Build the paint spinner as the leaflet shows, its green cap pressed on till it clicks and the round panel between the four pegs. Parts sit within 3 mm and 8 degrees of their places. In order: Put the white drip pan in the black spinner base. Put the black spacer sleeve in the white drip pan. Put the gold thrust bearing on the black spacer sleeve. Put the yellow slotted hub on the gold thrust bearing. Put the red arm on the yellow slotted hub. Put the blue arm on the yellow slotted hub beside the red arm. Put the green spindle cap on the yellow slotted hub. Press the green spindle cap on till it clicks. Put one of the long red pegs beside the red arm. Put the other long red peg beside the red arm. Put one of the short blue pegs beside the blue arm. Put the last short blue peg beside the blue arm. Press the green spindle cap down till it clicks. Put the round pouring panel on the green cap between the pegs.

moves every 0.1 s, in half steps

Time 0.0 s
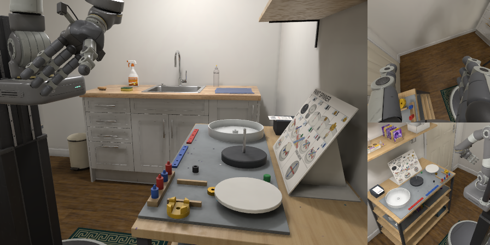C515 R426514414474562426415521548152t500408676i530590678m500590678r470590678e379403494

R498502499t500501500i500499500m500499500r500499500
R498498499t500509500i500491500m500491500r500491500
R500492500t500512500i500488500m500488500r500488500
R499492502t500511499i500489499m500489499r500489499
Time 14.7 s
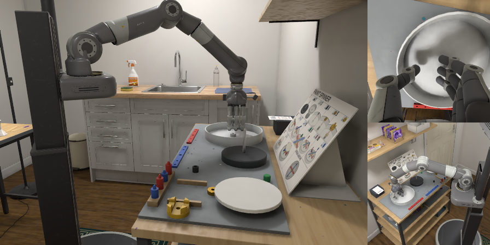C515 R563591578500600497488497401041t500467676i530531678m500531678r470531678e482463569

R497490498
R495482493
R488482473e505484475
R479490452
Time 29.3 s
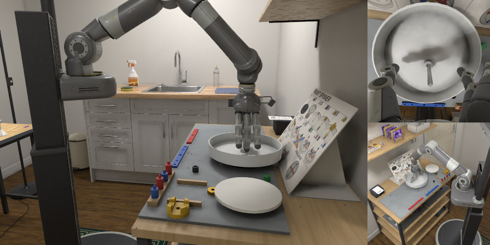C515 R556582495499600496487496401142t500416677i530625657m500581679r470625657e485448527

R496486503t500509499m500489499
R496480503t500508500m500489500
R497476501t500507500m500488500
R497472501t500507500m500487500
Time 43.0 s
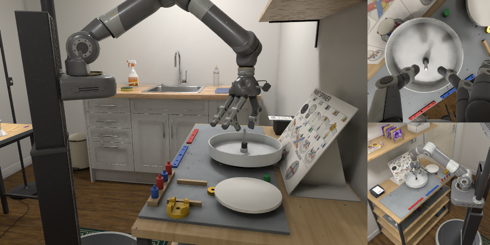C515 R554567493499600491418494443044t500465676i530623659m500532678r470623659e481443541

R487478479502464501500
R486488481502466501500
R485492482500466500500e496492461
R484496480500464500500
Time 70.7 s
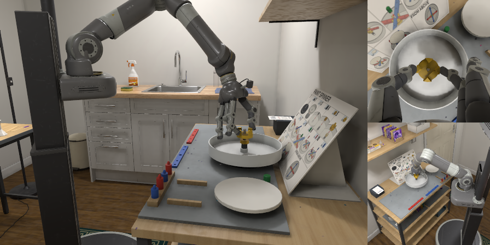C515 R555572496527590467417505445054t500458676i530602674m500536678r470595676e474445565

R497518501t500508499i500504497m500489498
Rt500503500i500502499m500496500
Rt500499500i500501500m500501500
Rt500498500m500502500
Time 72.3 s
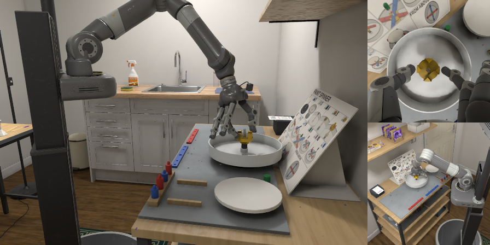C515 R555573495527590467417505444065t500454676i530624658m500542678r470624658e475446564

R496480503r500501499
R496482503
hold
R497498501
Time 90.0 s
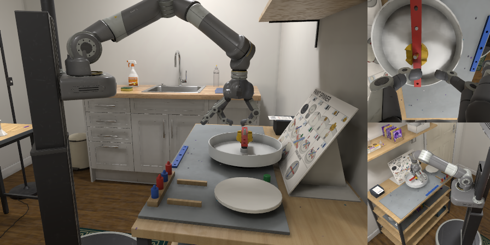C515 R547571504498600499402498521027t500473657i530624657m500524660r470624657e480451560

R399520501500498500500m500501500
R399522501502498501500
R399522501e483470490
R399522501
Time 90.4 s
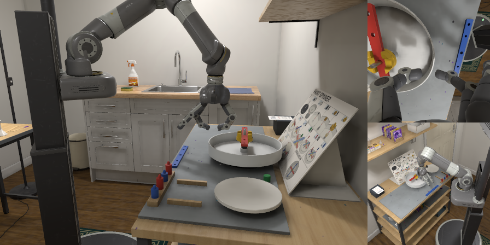C515 R525576505498600500402498520027t500474657i530624657m500525660r470625657e473442561

R399520501
R401524502
R409536502502500501500
R419548501
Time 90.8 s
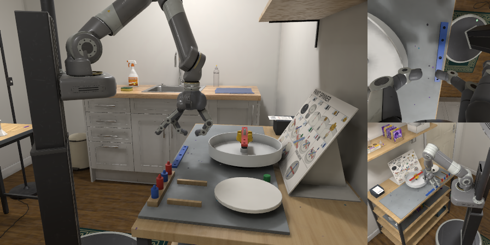C515 R504582505498600500402498520028t500474657i530624657m500525660r470625657e470436558

R441560499
R463566500
R482556504
R492536502
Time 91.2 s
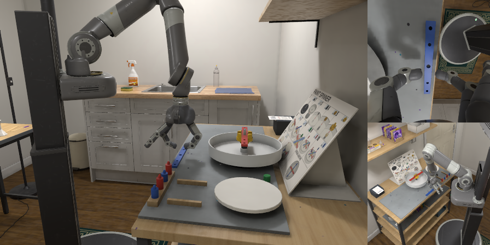C515 R495595505497600501402497520028t500474657i530624657m500525660r470625657e476441553

R497516501
R497506501
hold
hold
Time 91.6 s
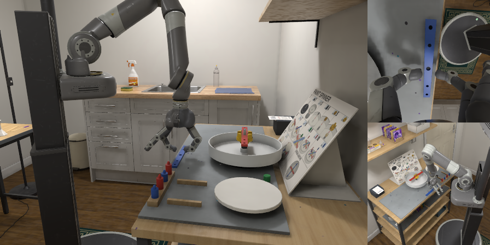C515 R495597505498600501402497520028t500474657i530624657m500525660r470625657e477443553

R496506503
R495514502499500502500
R496522503
R498526503
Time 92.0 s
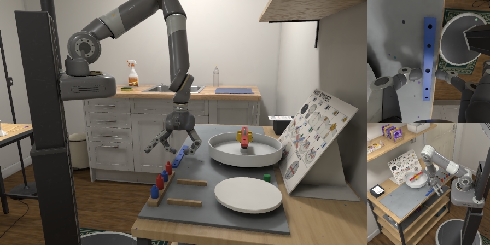C515 R495601505496600500402496520028t500474657i530624657m500525660r470625657e479445553

R497520501502500501500
R496514500
hold
Rt500499501
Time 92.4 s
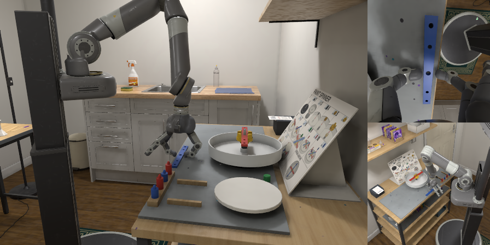C515 R495603505496600501402496520027t500474657i530624657m500525660r470625657e481447552

hold
Rt500503501m500496500
Rt500504501m500495500
Rm500495500
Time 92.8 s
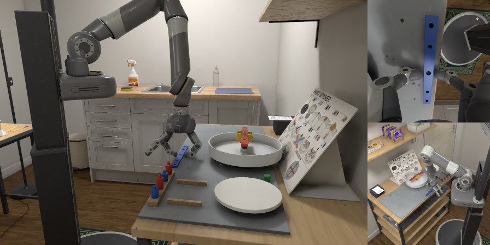C515 R495603505496600501402496520022t500475657i530624657m500521660r470625657e481447552

Rt500504501m500495500
Rm500495500
Rt500503501m500495500
Rt500502499i500499501m500495497r500499501
Rt500508495i500495504m500486491r500494505
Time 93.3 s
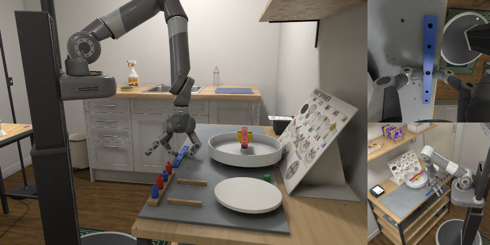C515 R495602505496600501402496520017t500477658i530624657m500517661r470624657e481447552

Rt500514492i500493506m500478485r500493506
Rt500511494i500492506m500482490r500492506
Rt500512495i500492506r500492506
Ri500492506m500481490r500492506
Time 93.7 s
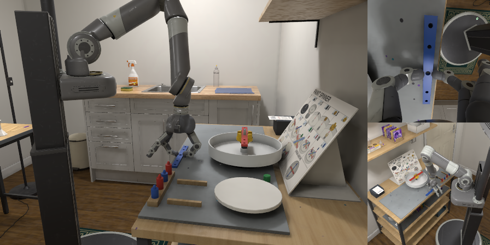C515 R495603505496600501402496520015t500478657i530616664m500516659r470615664e481447552

Rt500512494i500492505r500492505
Ri500492505m500480489r500492505
Rt500513493i500492505m500479488r500492505
Ri500493504m500478488r500492504
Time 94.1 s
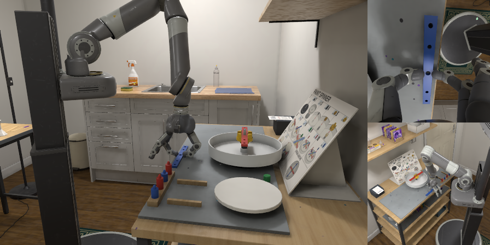C515 R495603505496600501402496520015t500478657i530606670m500516659r470606671e481447552

R497496501t500514493i500493504r500493504
R497488501i500494503m500477487
R496484503t500516491m500475485r500497502
R496484503
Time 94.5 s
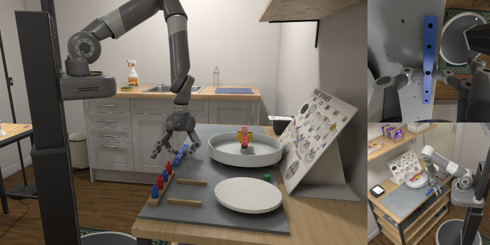C515 R495600505496600501402496520014t500478657i530599674m500516660r470599674e479446553

R497490501t500517490i500497501m500474484r500497501
hold
hold
Ri500499501r500498501
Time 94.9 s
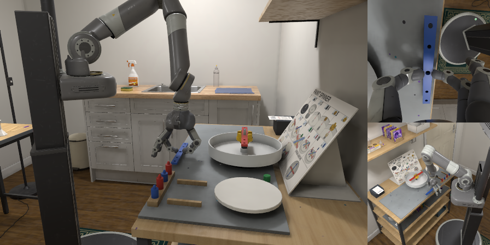C515 R495599505496600501402496520014t500478658i530596675m500516660r470596675e479445553

hold
R496496503
R497490501
R502476501498498499500
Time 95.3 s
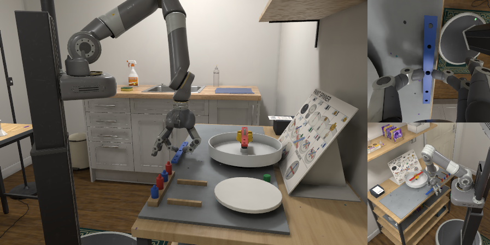C515 R495597505496600501402496520014t500478658i530595676m500516660r470594676e478444553

R504460500498494499500
R513454501500486500500
R525456500500478500500
R538462498500470500500
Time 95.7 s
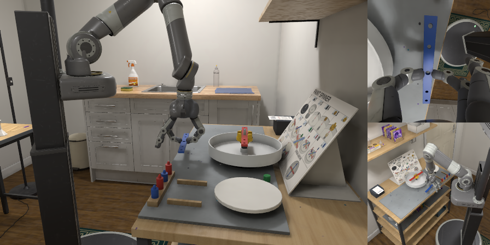C515 R500587505496600500400496507014t500478658i530595676m500516660r470594676e472438555

R542472498500466500500
R540478497500466500500
R539480499500466500500
R541480500501466498500
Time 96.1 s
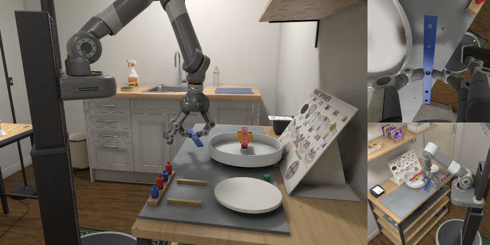C515 R509582504496600499402496480014t500478658i530595676m500516660r470594676e471436555

R542478498501466498500
R542478498501466498500
R542480498501466498500
R541480500500466500500
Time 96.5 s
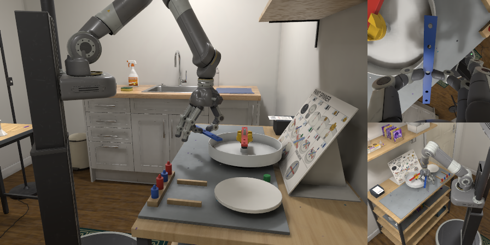C515 R519577503497600499411497455014t500478658i530595676m500516660r470594676e471435552

R541480500500466500500
R541480500501466498500
R540478497499466497500
R540478497499466497500
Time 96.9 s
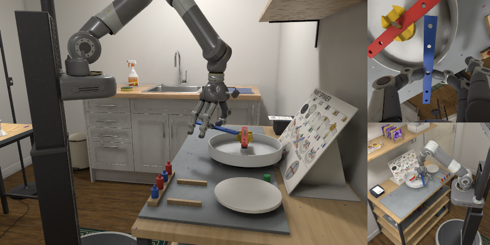C515 R529572502498600498426497433014t500478658i530595676m500516660r470594676e472435550

R541478500501464498500
R541480500501466498500
R542480498500466500500
R540480497500466500500
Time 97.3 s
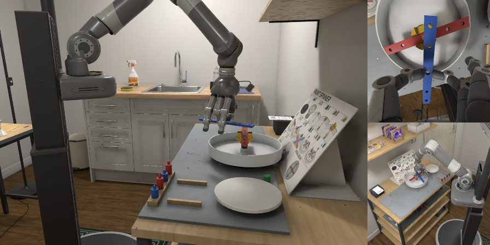C515 R539568502498600498447497415014t500478658i530595676m500516660r470594676e473436546

R540478497501466498500
R538480501501466498500
R537484500501468498500
R532496500501474498500
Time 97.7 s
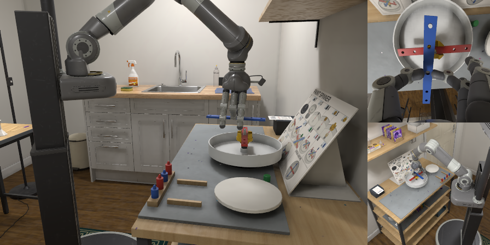C515 R549564501499600498470498405014t500478658i530595676m500516660r470594676e475437542

R524510497500480500500
R515520502500486500500
R504520500
R499514502499498497500
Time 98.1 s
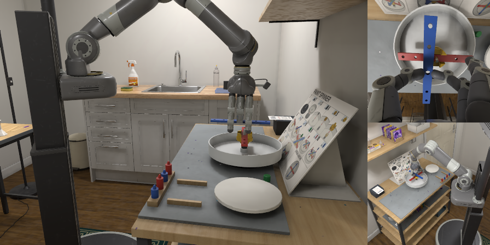C515 R552568501499600498479498402014t500478658i530595676m500516660r470594676e478440540

hold
hold
hold
hold
R499502493
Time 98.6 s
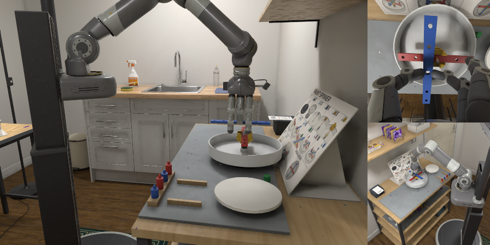C515 R552568501500600498479498402014t500478658i530595676m500516660r470594676e479440540

R504504484
R512506475497500501500
R515508469
R510510478
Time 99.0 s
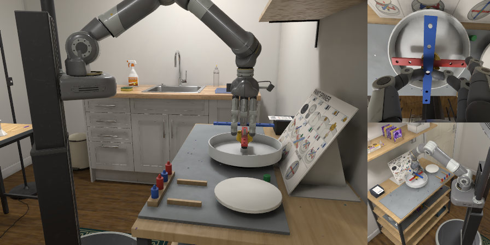C515 R555569496499600497479497402014t500478658i530595676m500516660r470594676e481444538

R501508489
R497506498
hold
R496506503
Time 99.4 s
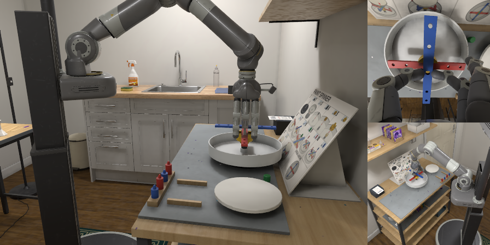C515 R555570494499600497479497402014t500478658i530595676m500516660r470594676e482445537

R497510501
R497512501
R497512501
R496508503
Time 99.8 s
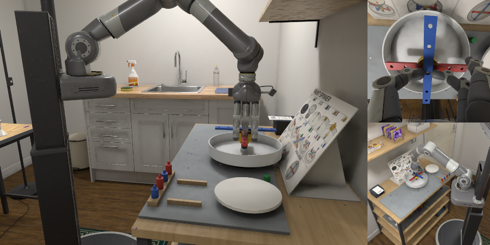C515 R556573494499600497479497402014t500478658i530595676m500516660r470594676e483446537

hold
hold
hold
R497508501
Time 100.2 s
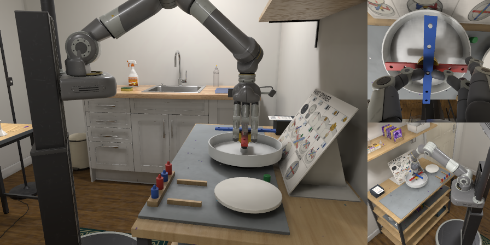C515 R556574494500600497479497402014t500478658i530595676m500516660r470594676e483446537

R496516503
R496518503
R497514501
R497508501
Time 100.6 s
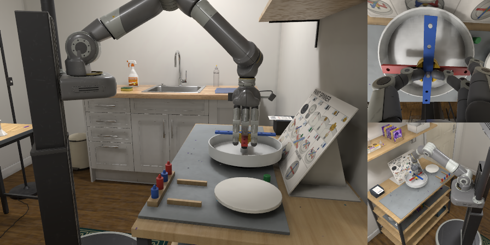C515 R555577494499600497479497402014t500478658i530595676m500516660r470594676e484448537

hold
hold
Rt500514493i500499500m500480489
Rt500505498i500499500m500493497
Rt500499500i500501500m500501500
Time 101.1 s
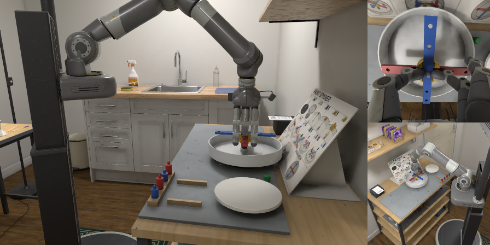C515 R556577494500600497479497402014t500478658i530594676m500516660r470594676e484449537

Rt500497500i500501500m500502500
Rt500496500m500503500
Rt500495500m500504500
Rt500495500i500514492m500508500r500515492
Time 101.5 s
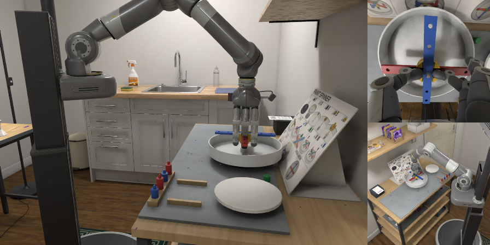C515 R555577494499600497479497402023t500474658i530596676m500520661r470595676e484449537

Rt500498500i500517491m500506500r500517491
Ri500516490r500517490
Ri500516489r500516489
R496498503i500512490m500500499r500513490
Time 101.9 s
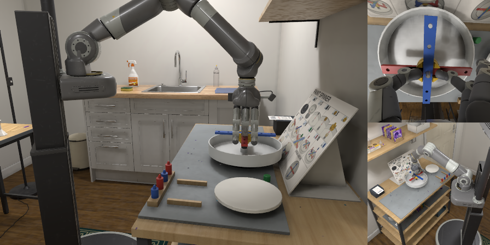C515 R555577494499600497479497402029t500473658i530619662m500525661r470617663e484449537

R496484503i500509493r500509492
R497470501i500504496r500505496
R497464501
R496468500
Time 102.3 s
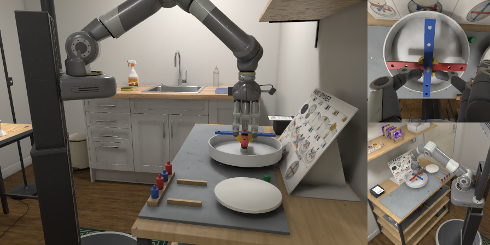C515 R555571494500600497479497402028t500473658i530621660m500525660r470625657e483446537

R497480501i500505496
hold
Ri500503497
hold
Rt500500501m500500501
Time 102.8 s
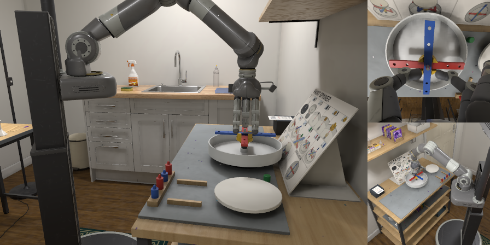C515 R556569494500600497479497402028t500473658i530625657m500525660r470624657e482444537

Rt500493508m500508508
Rt500475518m500528518
Rt500451519m500550518
Rt500449512m500554509
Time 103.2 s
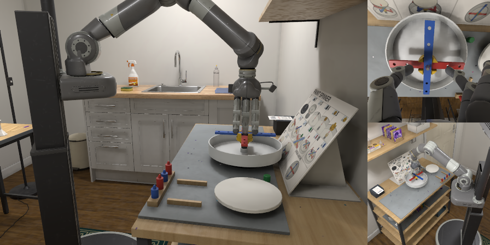C515 R556569494499600497479497402100t500440678i530625657m500563680r470624657e482444537

Rt500461502
Rt500477497m500518498
Rt500489497m500506499
hold
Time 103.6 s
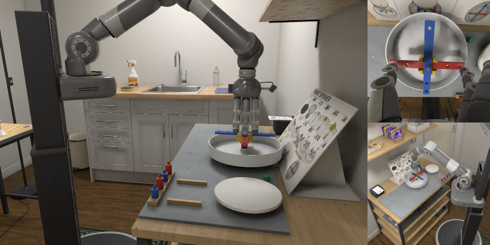C515 R556569494499600497479497402152t500409677i530625657m500591678r470624657e482444537

Rt500502499m500496500
R496496503t500510499m500488499
R496492503t500511499m500489499
R496488500498502499500t500510499m500490499
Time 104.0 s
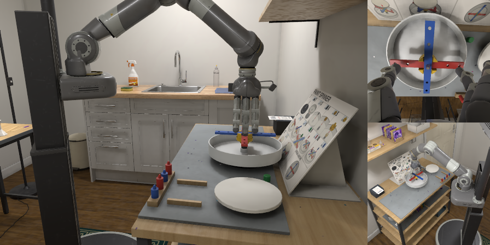C515 R556568494500600497479497402139t500417676i530625657m500579678r470624657e481444537

R497482496498504499500t500508500m500489500
R499478490498506499500t500507500m500488500
R500480484497508498500t500506500m500488500
R502486480495512497500t500507500m500488500
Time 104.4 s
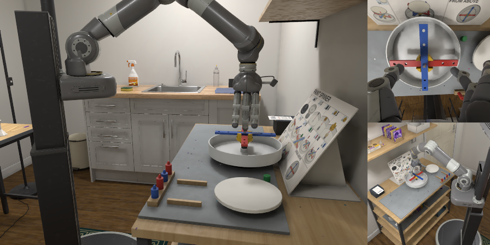C515 R556564491501600495473495404114t500427676i530625657m500564678r470624657e480442538

R503492479496514495500t500507500m500488500
R502498476496516495500t500508500m500488500
R501500473495516497500t500508499m500488500
R502502476495514497500t500509499m500488500
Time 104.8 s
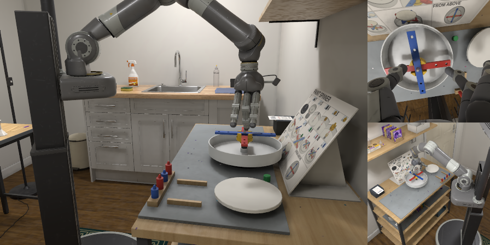C515 R557563486502600491463493407094t500434676i530625657m500552678r470624657e481443538

R504502477495514497500t500509500m500488500
R502502476496516495500t500510500m500488500
R502500476494516494500t500510500m500488500
R501500473493514496500t500510500m500488500
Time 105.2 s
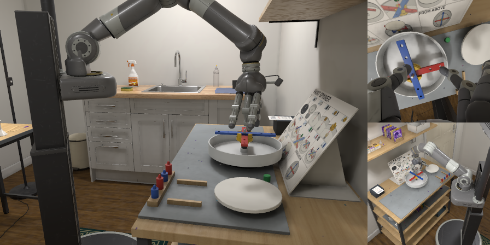C515 R558563480504599487452491413069t500445676i530625657m500537678r470624657e482445538

R502502476495514497500t500511500m500489500
R502502476495516497500t500512500m500495500
R503502474496516495500t500512500m500496500
R502500476494514494500t500512500
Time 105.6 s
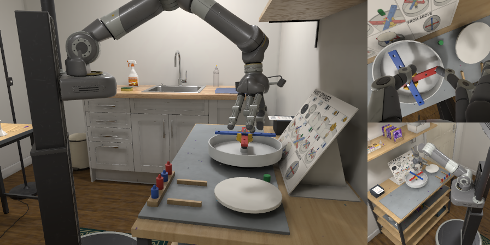C515 R560564473504598483441489420045t500459676i530625657m500528678r470624657e484448538

R500500475493514496500t500512500
R502502476495516497500t500501500m500498500
R504502477495516497500t500506498i500497503m500489496r500499501
R503502474496516495500t500504500i500500501m500501500r500500499
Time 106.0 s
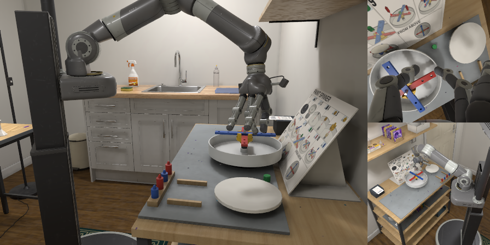C515 R561564468504598478431487429031t500466675i530624657m500521676r470624658e486451538

R502502476496514495500m500503501
R501502473493514496500t500504501
R502504476493516496500t500504499m500494498r500503498
R504510477495516497500t500502500m500501500r500503497
